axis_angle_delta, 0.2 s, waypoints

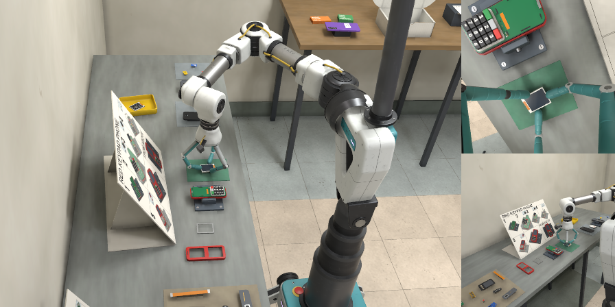R 430 -245 -8, 0 -1 -100, 56 -83 0, 35, tips 0 -24 166, 20 11 167, -22 14 168. Camera 666 1150 1266, -17 -75 -64, -98 16 7

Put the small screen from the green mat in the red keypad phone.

position: 0.0 0.1 0.4; rotation: 0.24 -0.97 -0.05 0.2; gripper: 1.9; thumb: 0.0 0.5 -0.2; index: -0.5 -0.3 -0.2; middle: 0.7 -0.5 -0.3
